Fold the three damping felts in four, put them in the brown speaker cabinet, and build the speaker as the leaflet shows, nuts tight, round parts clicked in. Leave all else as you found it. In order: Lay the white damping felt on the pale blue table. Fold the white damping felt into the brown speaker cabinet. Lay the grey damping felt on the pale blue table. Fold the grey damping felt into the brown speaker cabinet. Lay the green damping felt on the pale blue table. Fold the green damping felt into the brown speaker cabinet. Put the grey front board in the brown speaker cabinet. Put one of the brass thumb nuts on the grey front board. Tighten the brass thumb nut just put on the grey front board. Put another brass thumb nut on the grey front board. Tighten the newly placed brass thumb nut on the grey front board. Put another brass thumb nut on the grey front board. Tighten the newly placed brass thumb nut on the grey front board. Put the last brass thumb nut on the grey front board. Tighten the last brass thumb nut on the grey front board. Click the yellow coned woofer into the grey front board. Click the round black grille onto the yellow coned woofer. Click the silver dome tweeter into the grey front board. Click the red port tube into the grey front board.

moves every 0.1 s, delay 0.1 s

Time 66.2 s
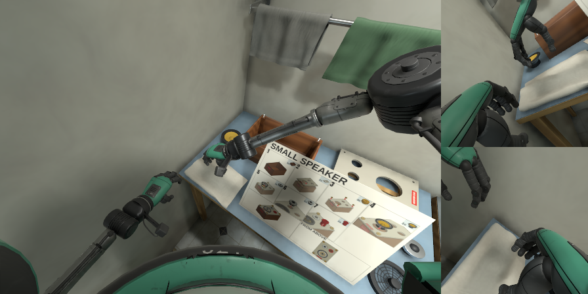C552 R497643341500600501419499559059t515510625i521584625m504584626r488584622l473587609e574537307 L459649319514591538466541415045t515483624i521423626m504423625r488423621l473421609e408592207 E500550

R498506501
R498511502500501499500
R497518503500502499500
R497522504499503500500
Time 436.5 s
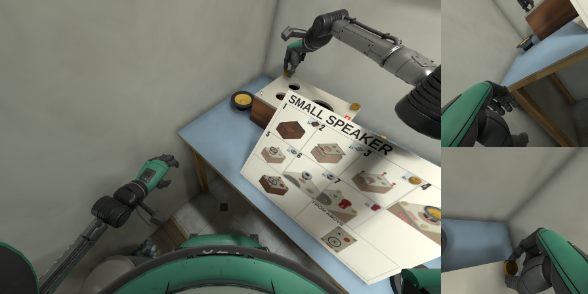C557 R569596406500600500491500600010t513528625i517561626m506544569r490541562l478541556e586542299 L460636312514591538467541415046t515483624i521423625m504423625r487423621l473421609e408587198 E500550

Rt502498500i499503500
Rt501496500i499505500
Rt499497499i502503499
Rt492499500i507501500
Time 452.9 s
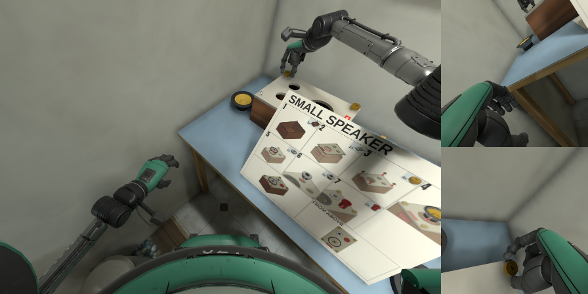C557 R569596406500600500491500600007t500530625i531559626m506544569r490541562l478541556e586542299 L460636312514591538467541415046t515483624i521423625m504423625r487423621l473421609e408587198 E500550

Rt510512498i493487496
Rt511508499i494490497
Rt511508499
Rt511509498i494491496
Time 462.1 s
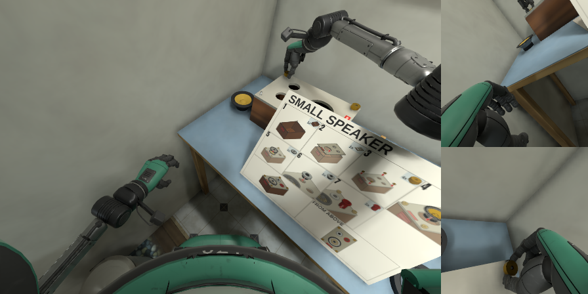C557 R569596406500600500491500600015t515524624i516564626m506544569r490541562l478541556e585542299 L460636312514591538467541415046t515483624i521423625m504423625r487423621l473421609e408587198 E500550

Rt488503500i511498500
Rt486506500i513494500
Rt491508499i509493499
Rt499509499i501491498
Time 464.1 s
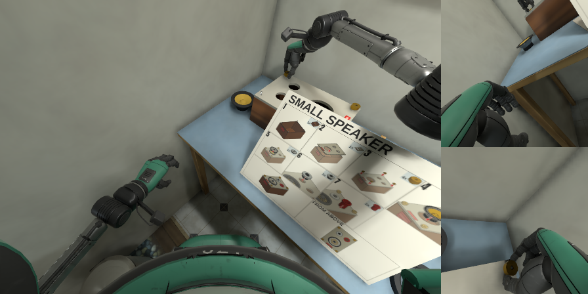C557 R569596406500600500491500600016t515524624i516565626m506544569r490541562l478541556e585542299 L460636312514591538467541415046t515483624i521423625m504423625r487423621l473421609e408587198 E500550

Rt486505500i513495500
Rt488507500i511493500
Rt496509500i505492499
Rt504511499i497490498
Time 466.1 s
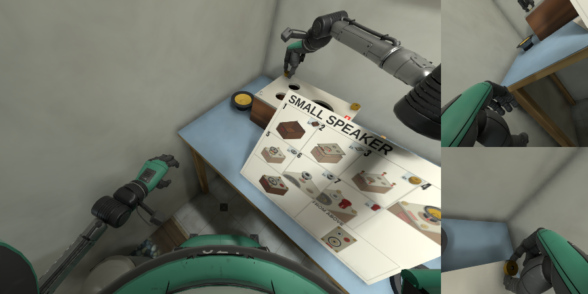C557 R569596406500600500491500600015t514524624i516564626m506544569r490541562l478541556e585542299 L460636312514591538467541415046t515483624i521423625m504423625r487423621l473421609e408587198 E500550

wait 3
Rt500501500i500502500m500499503r500500502l500500501
Rt500502501i500503500m500499504r500498503l500500502
Rm500499504r500499503
Rt500499500i500503500m500500502r500500503l501498502
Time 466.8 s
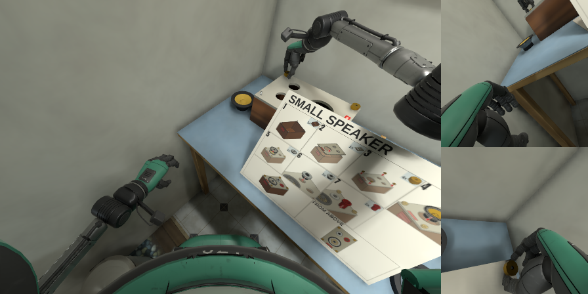C557 R569596406500600500491500600017t515524624i515567626m506543571r490541564l478541557e585542299 L460636312514591538467541415046t515483624i521423625m504423625r487423621l473421609e408587198 E500550

Rm500500502
R499501498
hold
hold
hold
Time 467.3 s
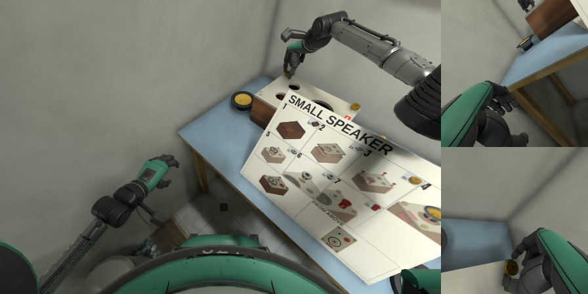C557 R569597406500600500491500600019t515523624i515570626m506543575r490540566l479539559e586542299 L460636312514591538467541415046t515483624i521423625m504423625r487423621l473421609e408587198 E500550

hold
hold
R499501499
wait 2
R498502498t500501500
hold
R499500499
hold
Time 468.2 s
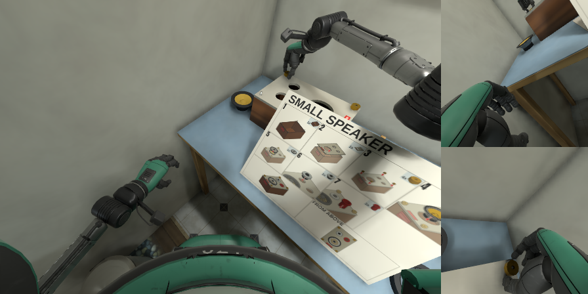C557 R569597406500600500491500600019t514523624i515570626m506543575r490540566l479539559e585542299 L460636312514591538467541415046t515483624i521423625m504423625r487423621l473421609e408587198 E500550

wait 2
Rt501500500
hold
Rt501501500i500497499
Rt500505500i499494500
hold
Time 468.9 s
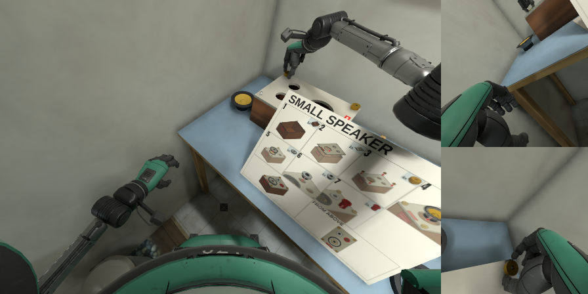C557 R569597406500600500491500600018t515523624i515569625m506543575r490540566l479539559e585542299 L460636312514591538467541415046t515483624i521423625m504423625r487423621l473421609e408587198 E500550

Ri500496500
Rt500499500i501496500
R499501499t500505499i501494499m500500499r500500499
Rt501510498i501491497m500500497r500500497l500500498
R499502498t501514497i502488496
Rm500500497r500500497l501500497
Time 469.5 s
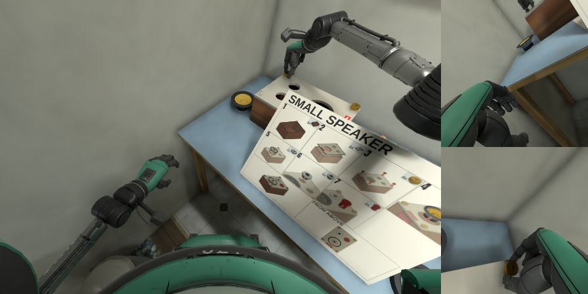C557 R569597406500600500491500600012t515526624i516562625m507543573r490540565l479539558e585542299 L460636312514591538467541415046t515483624i521423625m504423625r487423621l473421609e408587198 E500550

R499502499t502514497i502488497m500500497r500500497
Rt501513497m500500497l501501498
Rm500500497r499500497l500500498
hold
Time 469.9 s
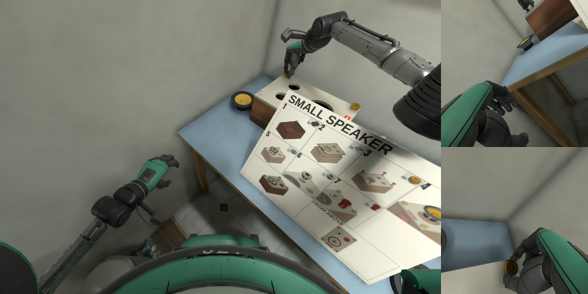C557 R569597406500600500491500600011t515526624i516561625m507544569r490540561l479540555e585542299 L460636312514591538467541415046t515483624i521423625m504423625r487423621l473421609e408587198 E500550

R499503498i501489496m500500497r500500497l500500498
hold
Rm500500497r500501497l500501498
R499502499
hold
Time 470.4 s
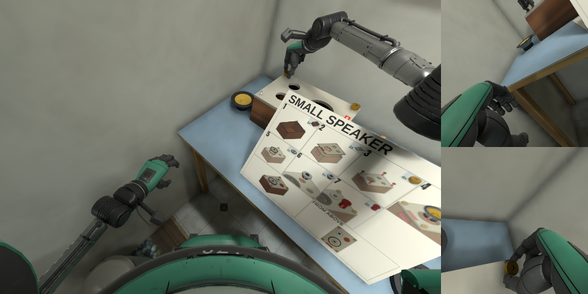C557 R569597406500600500491500600011t514527624i515561625m507544565r490540558l479540553e586543299 L460636312514591538467541415046t515483624i521423625m504423625r487423621l473421609e408587198 E500550

Rm500501498r500501499l500501499
hold
R499503499
Rr499502499
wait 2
R499502499500502500500
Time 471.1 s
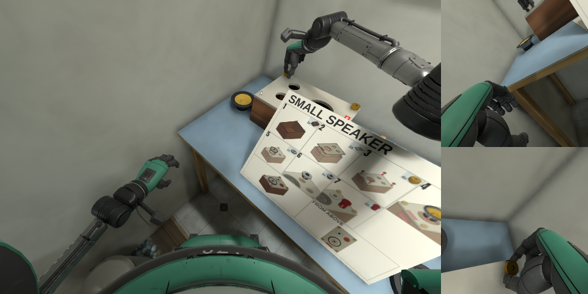C557 R569597406500600500491500600012t514527624i515561625m507545563r490543556l478541551e585543299 L460636312514591538467541415046t515483624i521423625m504423625r487423621l473421609e408587198 E500550

R499502499500508500500
R499503499500514500500
R499502499500517500500
R499502498500517499500t505514497l500501500
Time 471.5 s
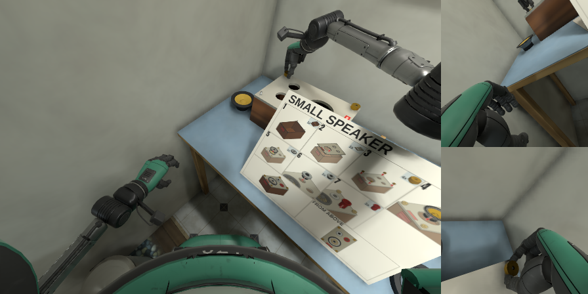C557 R568597406499600500504500600012t512526624i516561625m507545563r490543556l478541551e585542299 L460636312514591538467541415046t515483624i521423625m504423625r487423621l473421609e408587198 E500550

R500502499500517499500
R500502499500517500500
R500503499501517500500
R499502499501517499500
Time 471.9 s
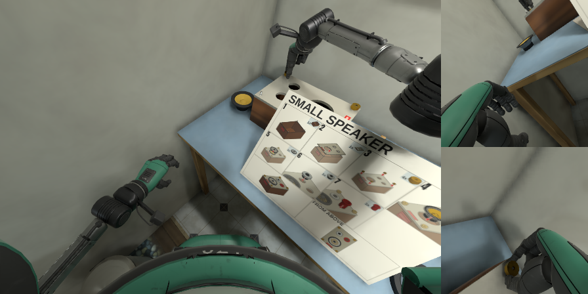C557 R569597406499600500527500596012t511526624i516562625m507545563r489543556l478542551e583541300 L460636312514591538467541415046t515483624i521423625m504423625r487423621l473421609e408587198 E500550

R498502499500514499500t508514497
R498502499500508500500
R498502499500503500500
hold
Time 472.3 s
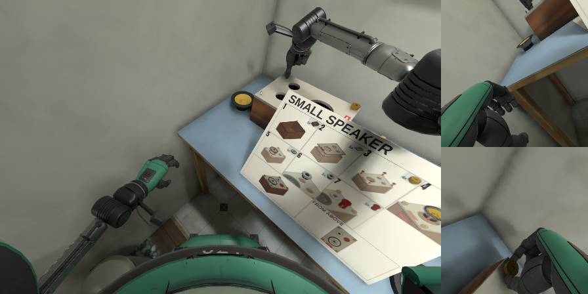C557 R569597406500600500541500591011t511527624i516561625m507545563r489543556l478542551e580541301 L460636312514591538467541415046t515483624i521423625m504423625r487423621l473421609e408587198 E500550

hold
R499500499t506508498i501493498
Rt501501500i500499500
Rt500499500i500501500
Rt500499500i500502500
Rt500498500i500502500
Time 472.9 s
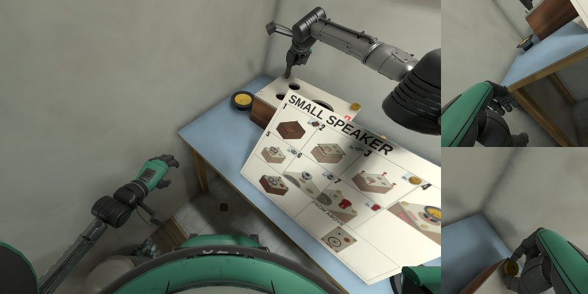C557 R569597406500600500542500591013t511526624i516563625m507545563r489543556l478542551e580541301 L460636312514591538467541415046t515483624i521423625m504423625r487423621l473421609e408587198 E500550

Rt500498500i500502500
Rt500497500i500502500
Rt500497500
Rt500497500
Rt500499500
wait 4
R500500499
hold
Rt501501500i500501500m500500501r500499501l500500501
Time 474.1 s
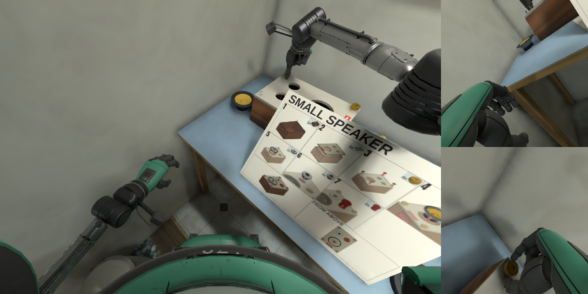C557 R569597406500600500542500591018t511522624i516566625m507545563r489543556l478542551e580541301 L460636312514591538467541415046t515483624i521423625m504423625r487423621l473421609e408587198 E500550

Rt502502500i499502500m500499506r500498504l501498503
Rt503502500m500498507r500499503l501498505
R499500499500499500500i500502500m500499507r500499506
R499501499500492500500t502501500i500501500m500500502l500500503
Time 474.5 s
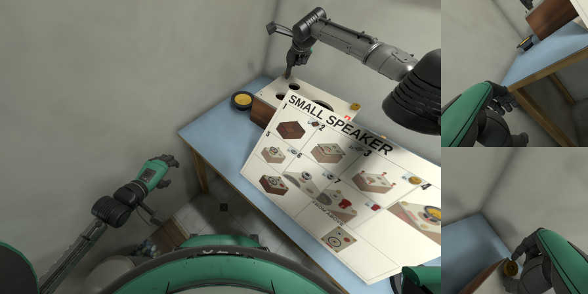C557 R569597406500600500542500591017t512523624i515568625m507543568r490542559l478540554e580541301 L460636312514591538467541415046t515483624i521423625m504423625r487423621l473421609e408587198 E500550

R498501499500483500500m499500502r500499504
R498501498500477500500t501501500m499500502r500499503l500500502
R499501498500475500500r500500502
R499501498500475500500m500501502r500500501
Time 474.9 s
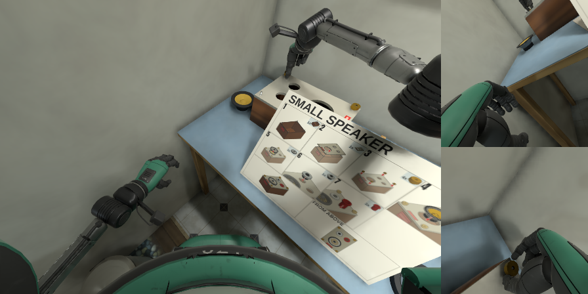C557 R569597406500600500523500597016t515525624i515569625m506543571r490540564l478540557e584542300 L460636312514591538467541415046t515483624i521423625m504423625r487423621l473421609e408587198 E500550

R499501499500477500500l501499501
R499501499500484500500
hold
R499501499500498500500t498500500
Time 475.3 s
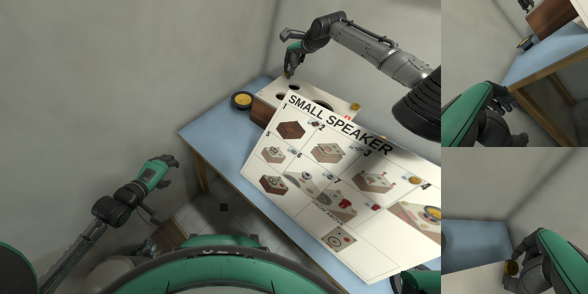C557 R569597406500600500492500600017t516525624i515569625m506543573r490540565l478539559e585543299 L460636312514591538467541415046t515483624i521423625m504423625r487423621l473421609e408587198 E500550

hold
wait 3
Rt499500500i500496500m500500501r500500501l500500501
hold
Ri500495500
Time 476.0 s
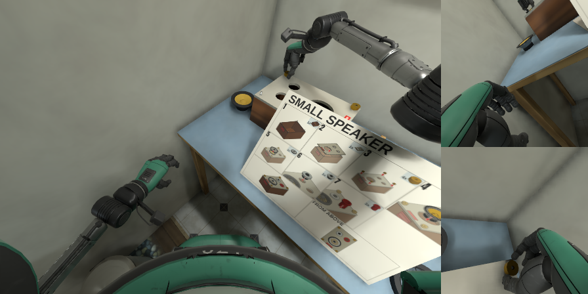C557 R569597406500600500490500600017t515525624i515569625m506543573r490540565l479539559e585543299 L460636312514591538467541415046t515483624i521423625m504423625r487423621l473421609e408587198 E500550

Ri500495500
Ri500495500
Ri501494500
Ri501493500
Ri501492499
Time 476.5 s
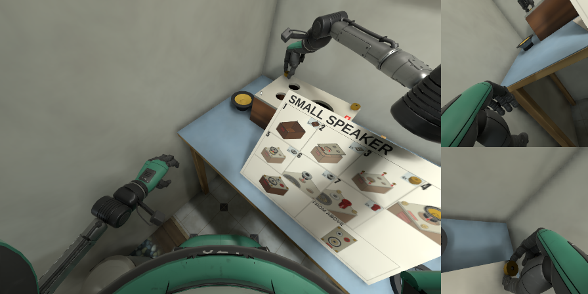C557 R569596406500600500490500600014t515524624i515563626m506543574r490540566l478539560e585543299 L460636312514591538467541415046t515483624i521423625m504423625r487423621l473421609e408587198 E500550

Rt500502500i500495499
R499503498t501507499i501491497m500500499r500500499l501500499
Rt501512497i502487495m500500497r500500497l501500497
Rt502515497i503484495
R499502498t501514497m500500497r500500497l501500497
Rm500500497r500500497
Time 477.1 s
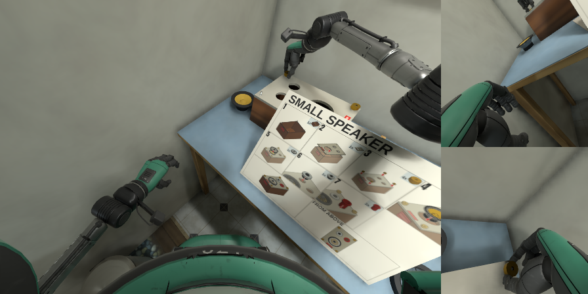C557 R569596406500600501490499600012t515525624i516560626m506544572r490540564l479539557e585543299 L460636312514591538467541415046t515483624i521423625m504423625r487423621l473421609e408587198 E500550

Rm500500497l501500498
Rm500500497r500500497l500500498
R499503498500500500500
Rm500500497r500501497l500500498
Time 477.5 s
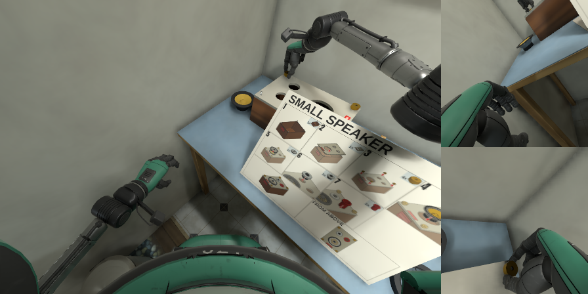C557 R569596406500600501490499600012t515525624i516560626m506544568r490540561l479539555e585543299 L460636312514591538467541415046t515483624i521423625m504423625r487423621l473421609e408587198 E500550

R499502498
Rm500500497r500501498l500501498
hold
hold
